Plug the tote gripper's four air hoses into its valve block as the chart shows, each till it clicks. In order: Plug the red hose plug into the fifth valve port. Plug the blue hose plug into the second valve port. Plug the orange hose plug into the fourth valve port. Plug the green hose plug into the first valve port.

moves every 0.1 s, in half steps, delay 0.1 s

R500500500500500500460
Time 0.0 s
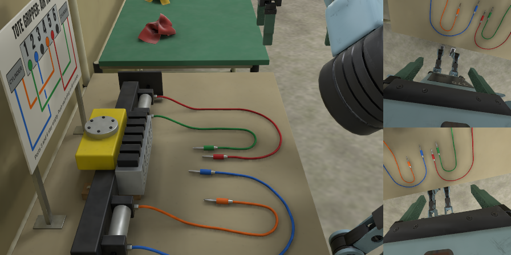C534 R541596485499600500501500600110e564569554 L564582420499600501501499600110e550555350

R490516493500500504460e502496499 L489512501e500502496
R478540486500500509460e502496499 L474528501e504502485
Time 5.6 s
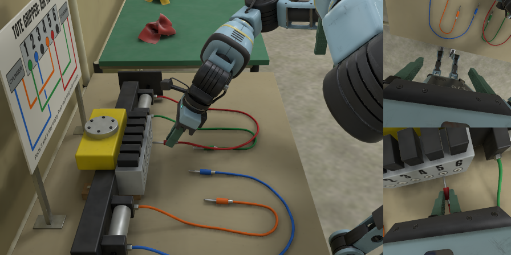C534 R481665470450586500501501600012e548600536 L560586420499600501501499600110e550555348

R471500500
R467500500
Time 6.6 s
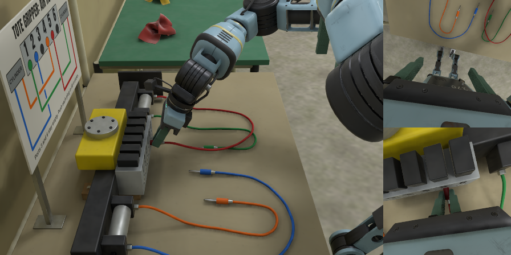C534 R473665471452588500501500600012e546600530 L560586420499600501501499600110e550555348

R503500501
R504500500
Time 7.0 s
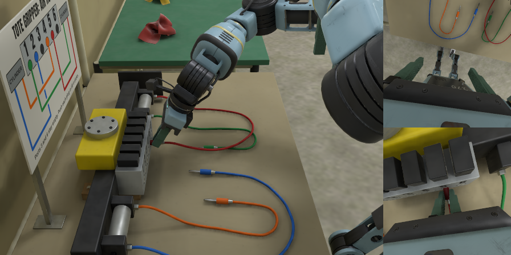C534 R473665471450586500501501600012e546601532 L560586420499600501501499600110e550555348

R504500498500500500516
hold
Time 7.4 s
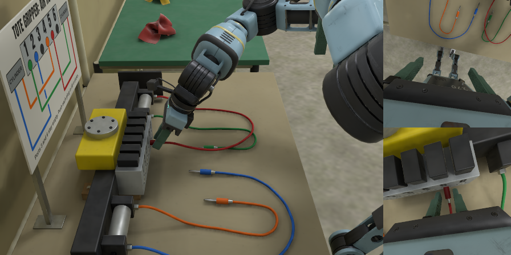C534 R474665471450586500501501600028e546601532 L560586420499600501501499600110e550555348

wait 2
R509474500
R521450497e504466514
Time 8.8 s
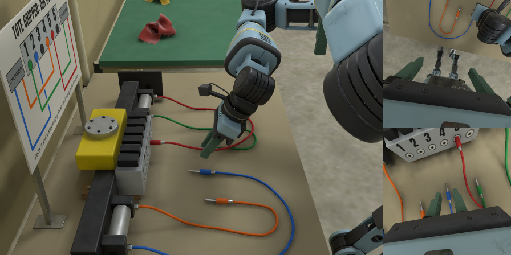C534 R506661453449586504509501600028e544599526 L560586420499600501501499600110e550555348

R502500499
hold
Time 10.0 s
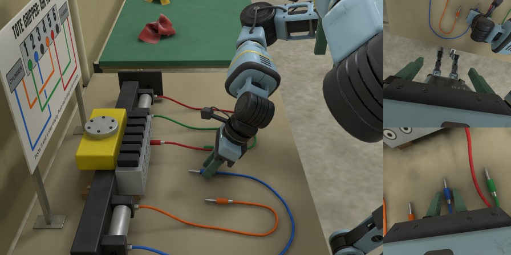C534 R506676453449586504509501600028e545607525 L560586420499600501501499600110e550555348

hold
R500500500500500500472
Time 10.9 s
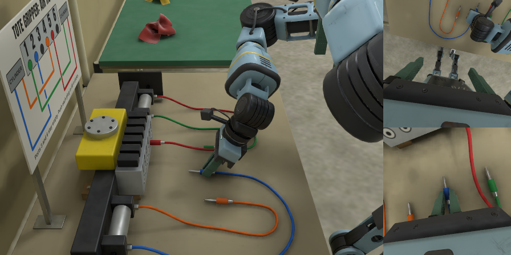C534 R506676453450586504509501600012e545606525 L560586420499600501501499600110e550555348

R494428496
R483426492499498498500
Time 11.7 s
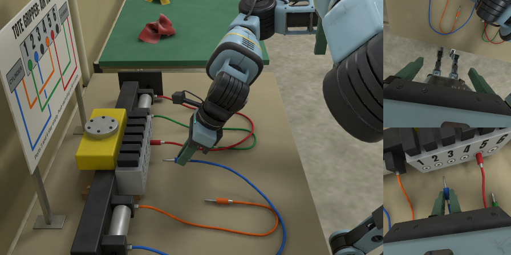C534 R487661444450586501502500600012e541600514 L560586420499600501501500600110e550555348

R481524498498498501500
R493510499
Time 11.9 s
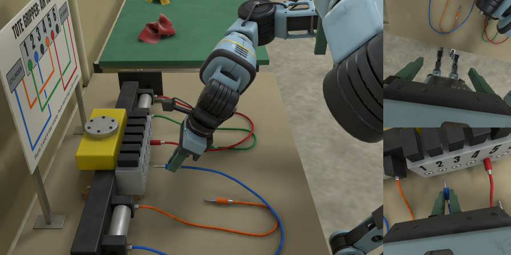C534 R484665443450586500502500600012e541601513 L560586420499600501501500600110e550555348

hold
hold
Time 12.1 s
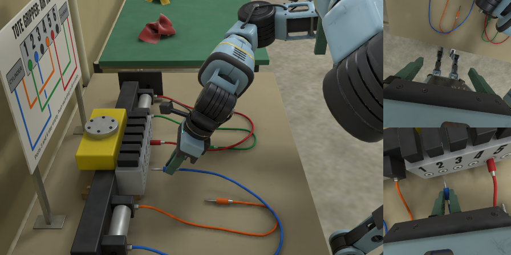C534 R483665443450586500501501600012e541602513 L560586420499600501501499600110e550555348

hold
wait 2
R492500502
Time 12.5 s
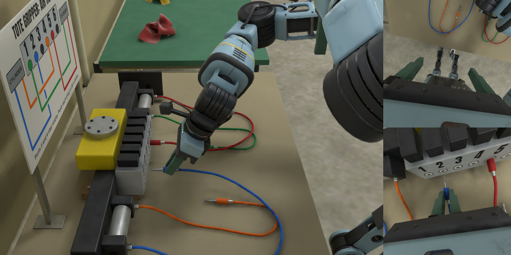C534 R483665443450586500501501600012e541602513 L560586420499600501501499600110e550555348

R483498501
R480498500
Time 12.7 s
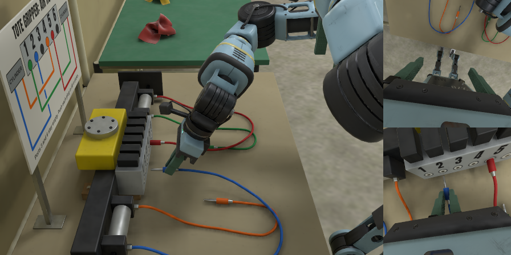C534 R482665443450586500501501600012e541602513 L560586420499600501501499600110e550555348

R476500500
R471500500
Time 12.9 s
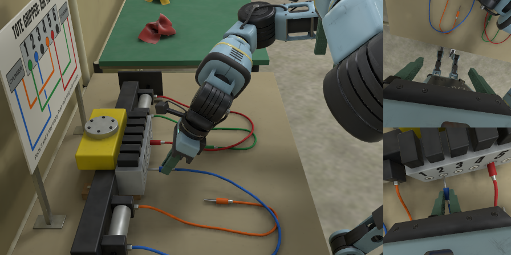C534 R480665444450586500501501600012e541602511 L560586420499600501501499600110e550555348

R469500499
R466500498
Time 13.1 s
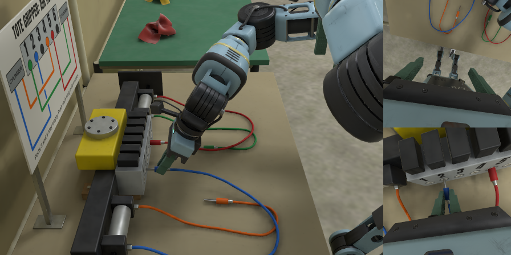C534 R477665444450587500501501600012e541602510 L560586420499600501501499600110e550555348

R464500499
R465500501
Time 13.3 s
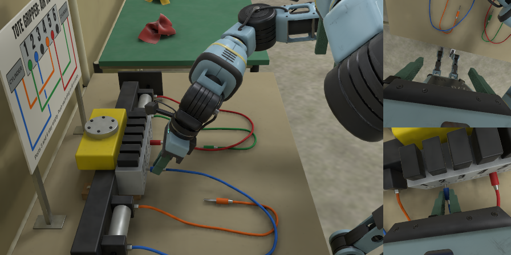C534 R475665444451587500502501600012e541602508 L560586420499600500501500600110e550555348

R471500500
R480500500
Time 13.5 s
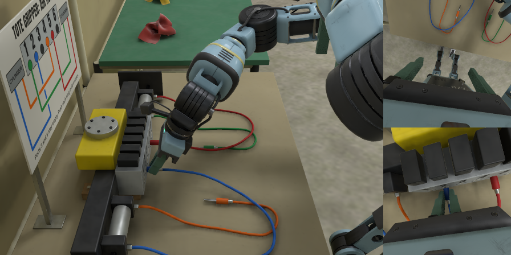C534 R473665444451587500502501600012e541602507 L560586420499600501501500600110e550555348

hold
L496502500
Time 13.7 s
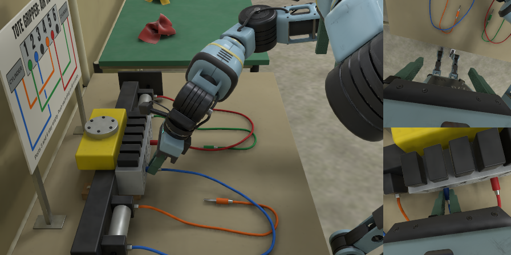C534 R473665444451587500502500600012e541602507 L560586420499600500501500600110e550555348

hold
R482500499
R493500499
R502500499
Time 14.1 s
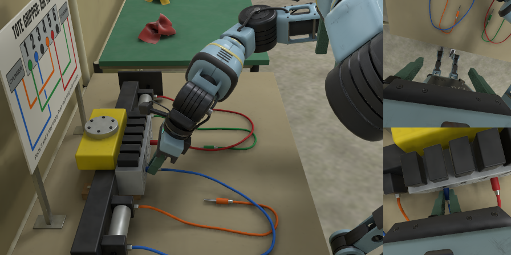C534 R473665444451587500502500600012e540602507 L560586420499600501501499600110e550555348

R504500498
R504500498
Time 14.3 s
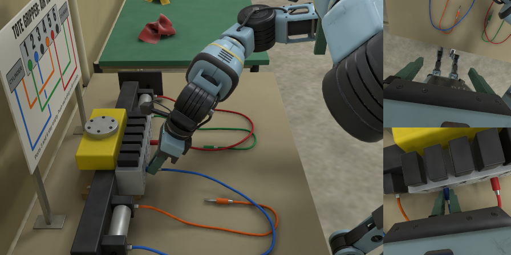C534 R473665444450586500502501600012e540602508 L559586420499600501501499600110e550555348

hold
hold
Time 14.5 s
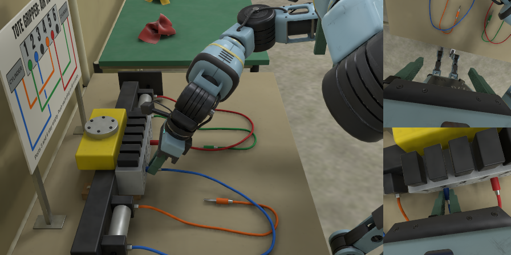C534 R473665444449586500501501600012e540602508 L560586420499600501501499600110e550555348

R504500498500500500516
hold
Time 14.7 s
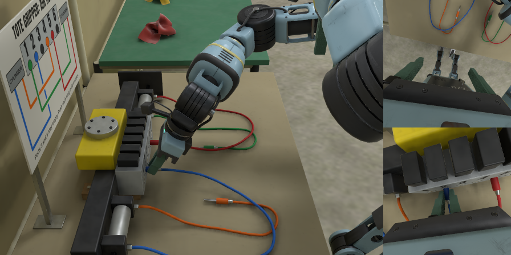C534 R473665444449586500502501600019e541602508 L560586420499600501501499600110e550555348

hold
hold
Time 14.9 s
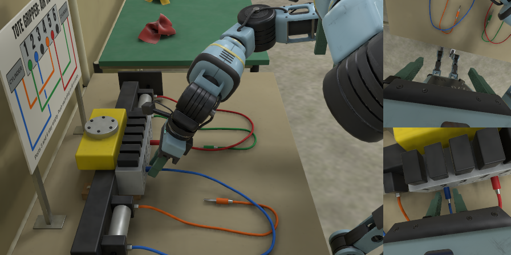C534 R473665443449586500501501600028e541602508 L560586420499600501501499600110e550555348

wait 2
R509476500
R519454498
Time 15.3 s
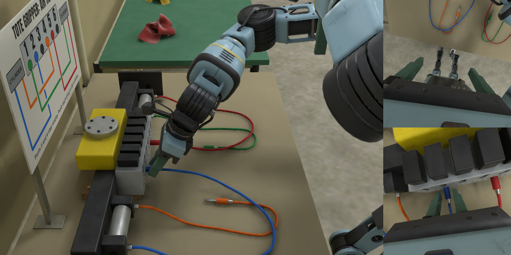C534 R474665444449586500501501600028e541601509 L560586420499600501501499600110e550555348

R542452487
R566464476500502500500
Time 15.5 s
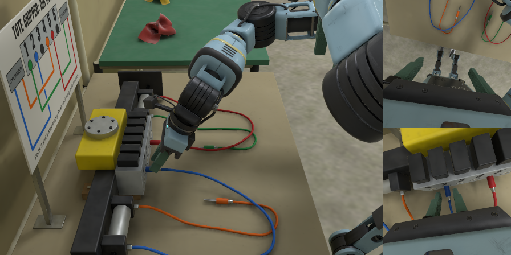C534 R476659443449586500501501600028e540598511 L560586420499600501501499600110e550555348

R578482469500504500500
R581496465502506499500
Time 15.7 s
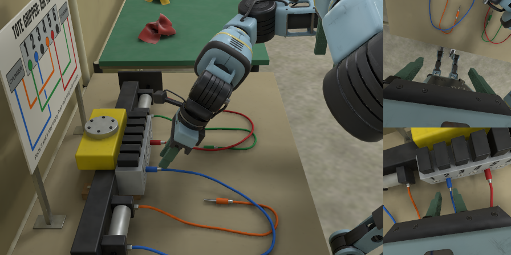C534 R485655440449586500502501600028e540596511 L560586420499600501501499600110e550555348

R583504464502506499500
R583506466500506500500
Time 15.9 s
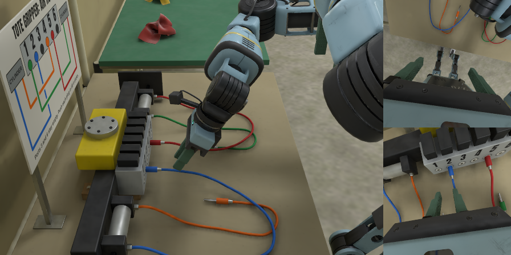C534 R494656436449586502504501600028e540596509 L560586420499600501501499600110e550555348

R583514466499506498500
R579520466499506498500
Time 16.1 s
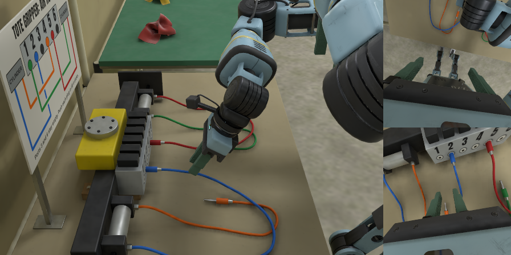C534 R503656432449586503507501600028e540598506 L560586420499600501501499600110e550555348

R564524473502504499500
R544524482
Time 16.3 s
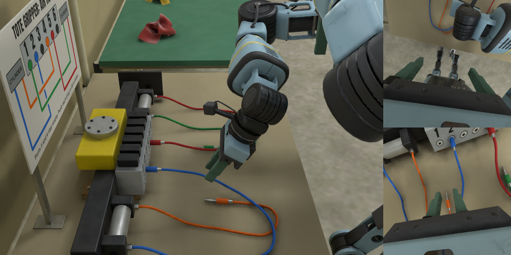C534 R511659429450586503509501600028e540599503 L560586420499600501501499600110e550555348

R524516489500502500500
R507506497
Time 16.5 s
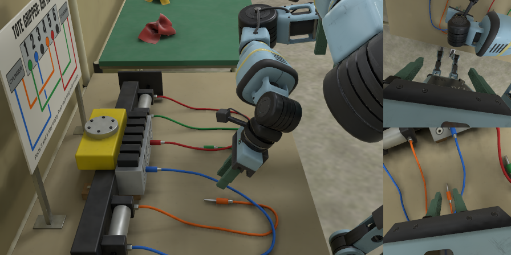C534 R515661427450586504509500600028e540600501 L560586420499600501501499600110e550555348

hold
R500500500
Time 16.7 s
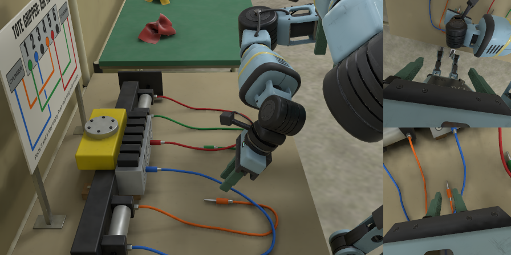C534 R516662427450586505510501600028e540601501 L560586420499600501501499600110e550555348

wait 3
R498534501
R496566502
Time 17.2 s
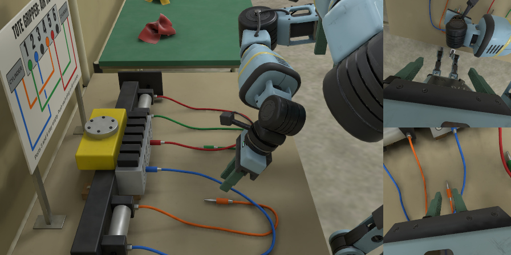C534 R516662427450586504510501600028e540601501 L560586420499600501501499600110e550555348

R498568501
R500548500
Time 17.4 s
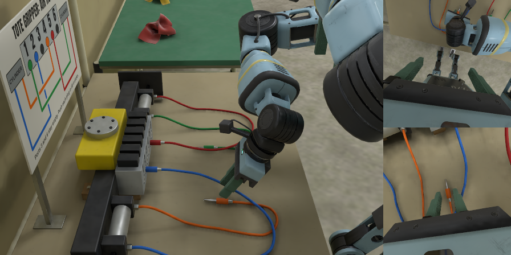C534 R515671427450586505510500600028e541606500 L560586420499600501501499600110e550555348

R500528500
R500512500
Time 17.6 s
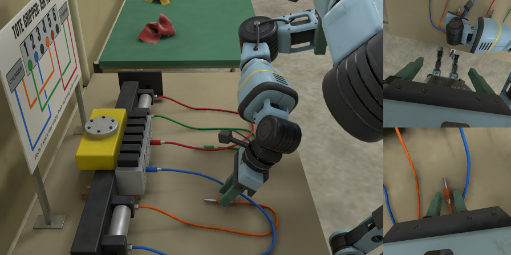C534 R515675427450586505510501600028e541608499 L560586420499600501501499600110e550555348

R500502500
hold
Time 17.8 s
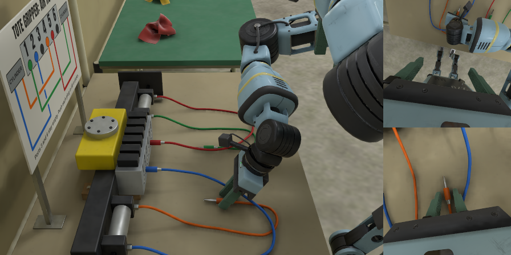C534 R515676427450586504510501600028e541609499 L560586420499600501501499600110e550555348

R500500500500500500472
hold
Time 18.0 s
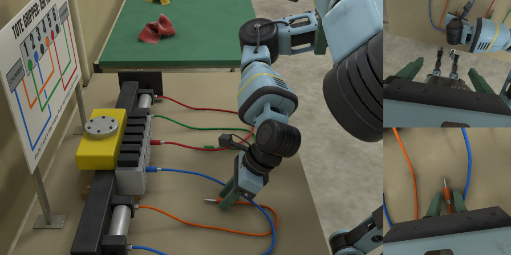C534 R515676427450586504510501600023e541609499 L560586420499600501501499600110e550555348

hold
hold
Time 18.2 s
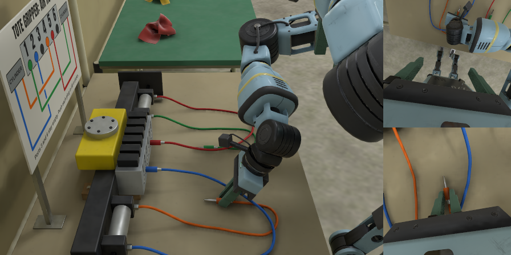C534 R515676427450586504510501600012e541609499 L560586420499600501501499600110e550555348

hold
hold
R500474500
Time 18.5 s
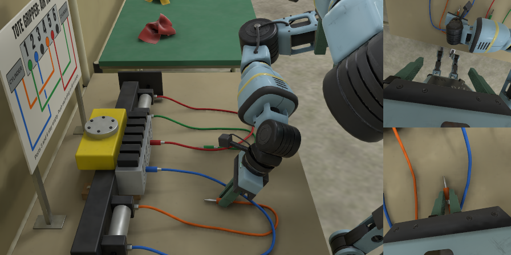C534 R515676427450586504510501600012e541609499 L560586420499600501501499600110e550555348

R498446501
R493426508
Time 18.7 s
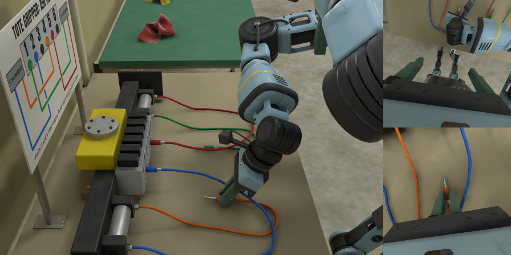C534 R515670427450586504510501600012e541605500 L560586420499600501501499600110e550555348

R485422520
R466446542500498500500
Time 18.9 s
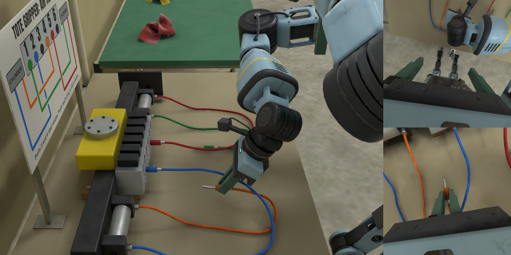C534 R514662429450586504510501600012e540600503 L560586420499600501501499600110e550555348

R450476563500496500500
R441494573499494498500
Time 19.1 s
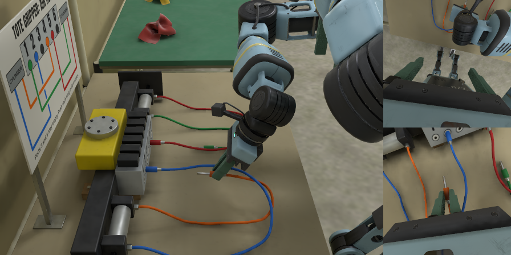C534 R508659436450586504508501600012e540598510 L560586420499600501501499600110e550555348

R439498574500494500500
R441500573500494500500
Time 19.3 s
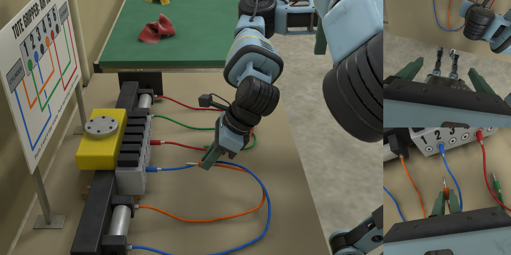C534 R502658444450586502506501600012e542597518 L560586420499600501501499600110e550555348

R441502573500494500500
R440510571500496500500
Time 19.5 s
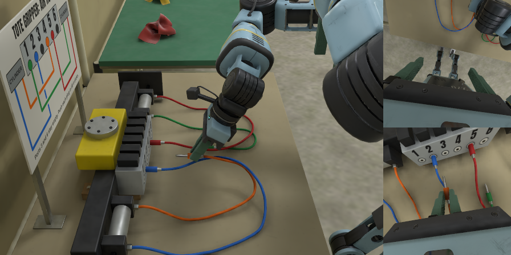C534 R497658450450586501504501600012e542596521 L560586420499600501501499600110e550555348

R441518564500496500500
R451528542
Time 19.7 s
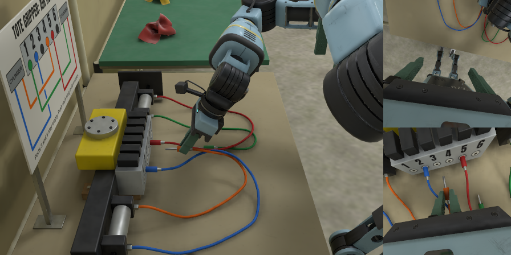C534 R489660459450587500502501600012e545597529 L560586420499600501501499600110e550555348

R464534518
R482524504
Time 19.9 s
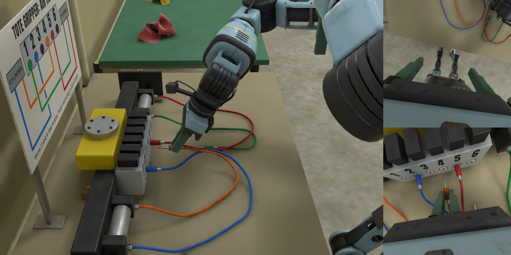C534 R484664461450587500502501600012e545599529 L560586420499600501501499600110e550555348

R493508499
hold
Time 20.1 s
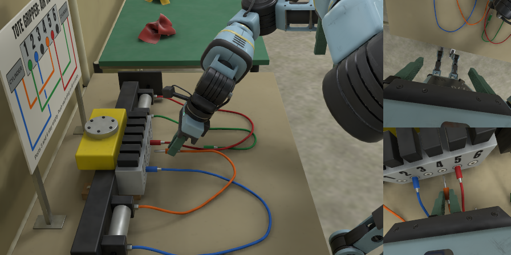C534 R484665461450586500502501600012e545600529 L560586420499600501501499600110e550555348

R500500500
hold
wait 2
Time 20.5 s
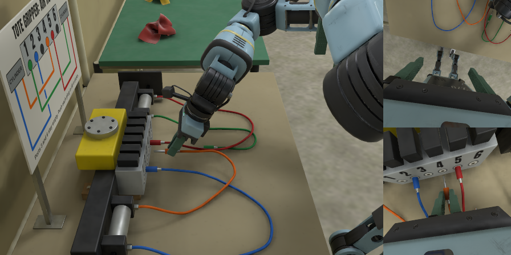C534 R484665461450586500502501600012e545600529 L560586420499600501501499600110e550555348

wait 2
R492500502
R483498501500498500500
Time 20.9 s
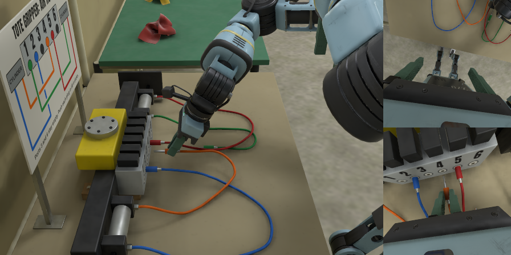C534 R483665462450586500502501600012e545600529 L560586420499600501501499600110e550555348

R478500499
R476500500
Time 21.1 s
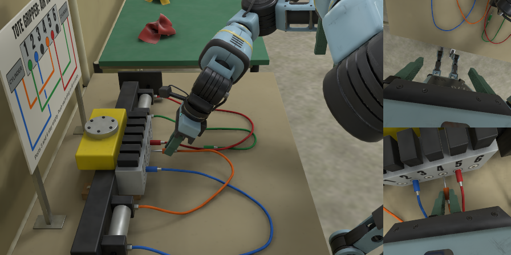C534 R480665462450586500501501600012e545600528 L560586420499600501501499600110e550555348

R471500500
R467500500
